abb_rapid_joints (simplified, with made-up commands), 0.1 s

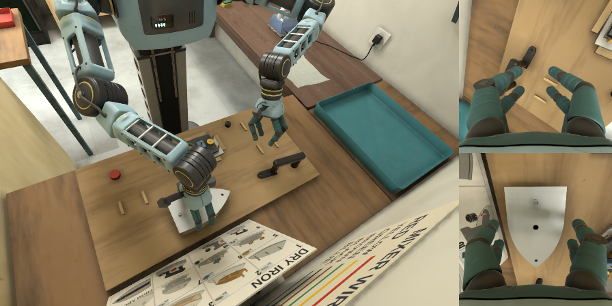R joints 60 12 -45 54 -135 98 26, 600 -153 884, 0 1 -100, -100 0 0, 112, tips 19 -64 131, 19 64 131, -19 64 131, -19 -64 131. L joints 85 49 -94 114 -117 69 -87, 513 136 938, 39 -11 -91, -86 -40 -32, 38, tips 19 27 131, 19 -27 131, -19 -27 131, -19 27 131. Torso joints 710. Base. Camera 803 -249 1507, -42 36 -83, 49 86 13
T_ROB_R: MoveAbsJ [60.4,11.9,-45.3,54.0,-135.4,98.4,26.3], v10, fine, tool0;
T_ROB_R: g_MoveTo 111.6;
T_ROB_R: Set_thumb [18.9,-63.8,131.0];
T_ROB_R: Set_index [18.6,64.0,131.0];
T_ROB_R: Set_middle [-18.6,63.6,131.0];
T_ROB_R: Set_ring [-18.6,-63.7,131.1];
T_ROB_L: MoveAbsJ [84.7,48.5,-94.5,113.5,-116.5,68.7,-87.3], v10, fine, tool0;
T_ROB_L: g_MoveTo 38.2;
T_ROB_L: Set_thumb [18.7,27.1,130.9];
T_ROB_L: Set_index [18.6,-27.3,130.8];
T_ROB_L: Set_middle [-18.6,-26.7,130.7];
T_ROB_L: Set_ring [-18.6,26.8,131.0];
Set_torso [709.8];
Set_base [0.0,0.0,0.0];

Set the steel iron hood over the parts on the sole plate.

T_ROB_R: MoveAbsJ [60.2,11.8,-45.4,53.7,-135.5,98.1,26.3], v20, fine, tool0;
T_ROB_R: g_MoveTo 111.4;
T_ROB_R: Set_thumb [18.8,-63.8,131.1];
T_ROB_R: Set_index [18.6,63.9,131.0];
T_ROB_R: Set_middle [-18.6,63.5,131.1];
T_ROB_R: Set_ring [-18.6,-63.7,131.2];
T_ROB_L: MoveAbsJ [87.6,50.6,-98.6,111.6,-117.0,65.9,-113.4], v200, fine, tool0;
T_ROB_L: g_MoveTo 37.9;
T_ROB_L: Set_thumb [18.7,27.3,131.1];
T_ROB_L: Set_index [18.6,-27.0,130.8];
T_ROB_L: Set_middle [-18.6,-26.5,130.9];
T_ROB_L: Set_ring [-18.6,26.8,131.4];
Set_torso [712.6];
